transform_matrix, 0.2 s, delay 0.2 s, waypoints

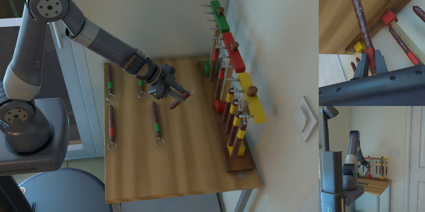R 591 62 196, 73 -12 -67, 40 88 28, 17. Base. Camera 412 -746 1078, 8 65 -75, 99 -11 1
matrix: -0.556 0.397 0.730 0.591 0.469 0.875 -0.118 0.062 -0.686 0.277 -0.673 0.196; gripper: 0.017
base: 0.000 0.000 0.000

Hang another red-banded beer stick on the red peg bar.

matrix: -0.484 0.197 0.852 0.630 0.243 0.966 -0.085 0.063 -0.840 0.166 -0.516 0.228; gripper: 0.015
